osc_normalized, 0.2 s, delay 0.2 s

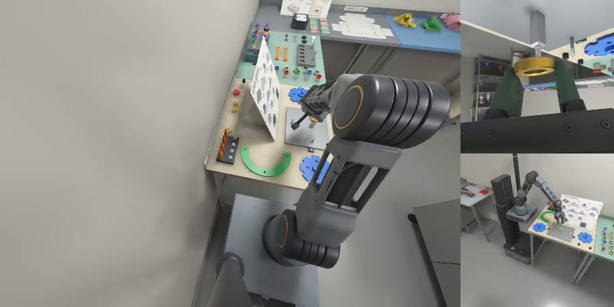R 575 -95 117, 45 -45 -77, 62 78 -9, 40. Base. Head 12 60. Camera 6 180 641, 49 10 -87, 21 -98 0

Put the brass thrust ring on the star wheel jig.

[0.026, -0.027, -0.010, 0.016, -0.024, -0.046, 0.36, 0.000, 0.000, 0.000, 0.000, 0.000]
